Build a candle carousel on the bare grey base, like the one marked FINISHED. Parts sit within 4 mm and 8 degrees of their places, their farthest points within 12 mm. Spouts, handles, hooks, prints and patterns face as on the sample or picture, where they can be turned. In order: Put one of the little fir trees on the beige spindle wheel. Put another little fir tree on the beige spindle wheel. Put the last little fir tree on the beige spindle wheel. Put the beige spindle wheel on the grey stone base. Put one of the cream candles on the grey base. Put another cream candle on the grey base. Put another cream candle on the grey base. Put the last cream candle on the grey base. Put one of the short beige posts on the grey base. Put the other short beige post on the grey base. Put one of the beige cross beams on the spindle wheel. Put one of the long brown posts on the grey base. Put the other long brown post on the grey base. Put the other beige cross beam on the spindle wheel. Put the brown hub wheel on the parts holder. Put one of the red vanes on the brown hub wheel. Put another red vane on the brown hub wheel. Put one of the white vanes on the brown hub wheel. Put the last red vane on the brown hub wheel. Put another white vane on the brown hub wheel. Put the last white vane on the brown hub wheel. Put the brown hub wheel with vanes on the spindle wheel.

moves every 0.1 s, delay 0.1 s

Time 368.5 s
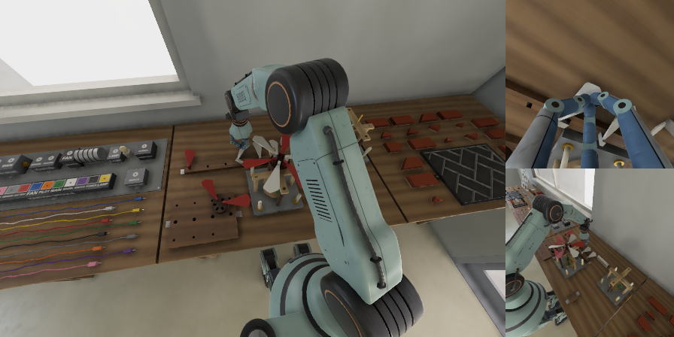C559 R487658373500600500599500516000t500493645i507504647m493504647e519544308

R506503501
R505501500
R502494499
R498485497
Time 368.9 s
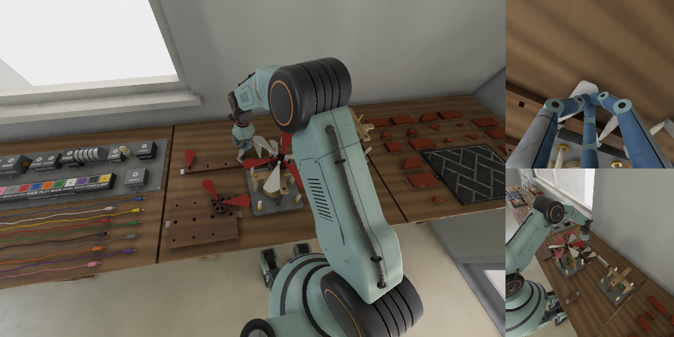C559 R489658373500600500599500515000t500493645i507504647m493504647e520544309

R494481491
R492480484
R492483484
R494487487
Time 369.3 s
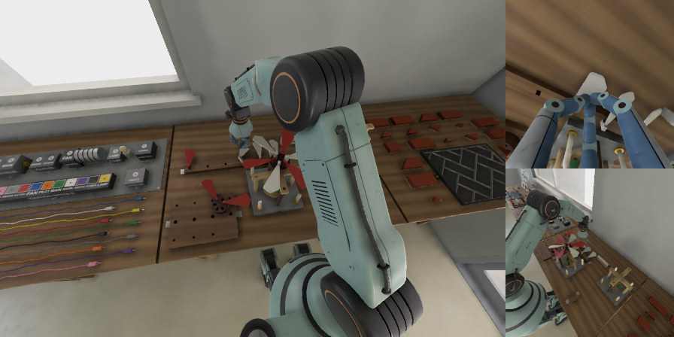C559 R486650368500600500599500515000t500493645i507504647m493504647e521539305

R496493492
hold
hold
R500498500499497499500
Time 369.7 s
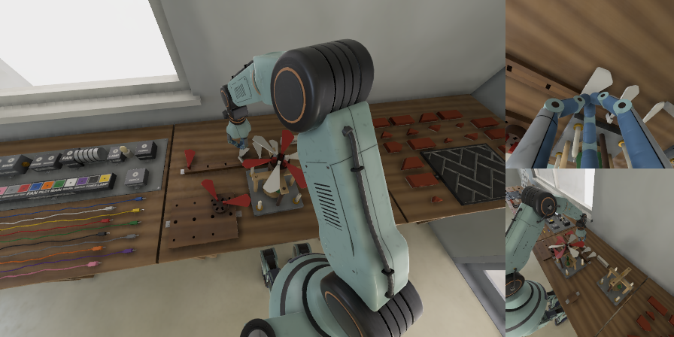C559 R485648365500600500599500515000t500493645i507504647m493504647e521535302

R499495499498493497500t500499500i497500498m502500498
R497494497496486494500t500492500i504504499m496503499
R495495495494479492500t500486501i510507500m490507500
R494496494491474491500t500487501i511507501m490507501
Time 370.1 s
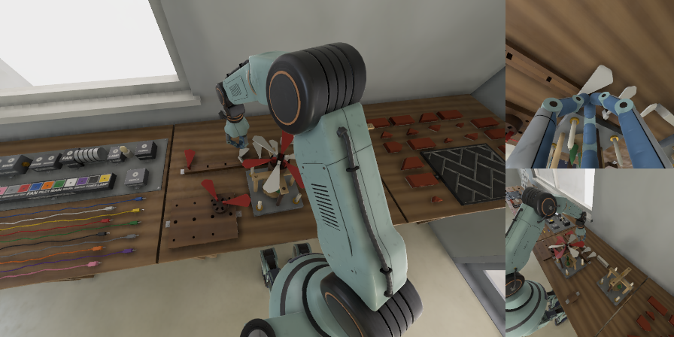C559 R484645364509600495593494535009t500486645i510507646m490506646e518538302

R494497494489472490500i508505501m492505501
R494499494487470490500i504502500m496502500
R494501494486470491500
R494503494484471491500t500501500i500499500
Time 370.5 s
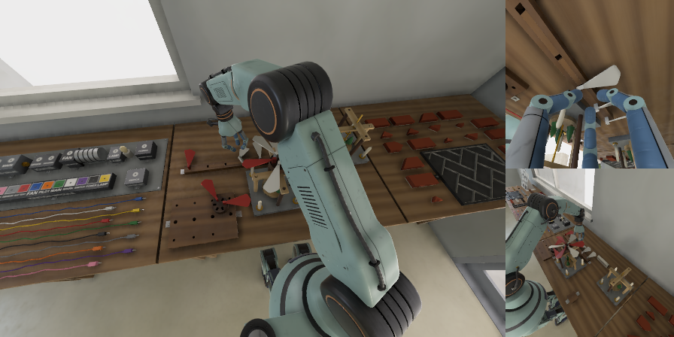C559 R482645361527595485568492573026t500479646i518511647m482511647e510547306

R494505495483472492500m500499500
R494507496481472493500
R494508496480474494500
R495508496481477495500
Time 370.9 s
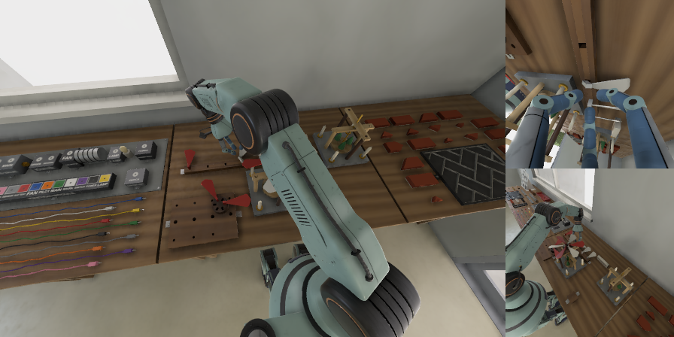C559 R480647359545585474532511594025t500480646i518510647m482510647e501562309

R497509497483480496500
R498508498488486497500
R499507499492492499500
R500503499496496499500
